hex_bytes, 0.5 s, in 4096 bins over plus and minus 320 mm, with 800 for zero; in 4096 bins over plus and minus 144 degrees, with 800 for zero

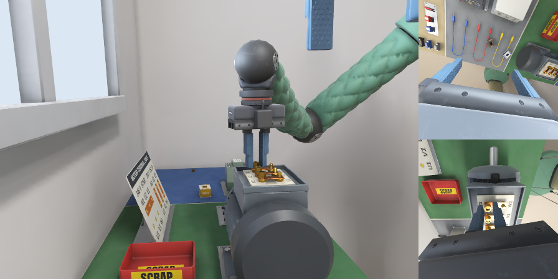R 97 158 647, -1 100 0, 97 0 25, 20. L 104 -42 221, 0 100 0, -11 0 99, 110. Base. Camera 389, 0 16 99, 100 3 0

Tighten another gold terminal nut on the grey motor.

8018028057FF8014FED14802801801800800800000800800800
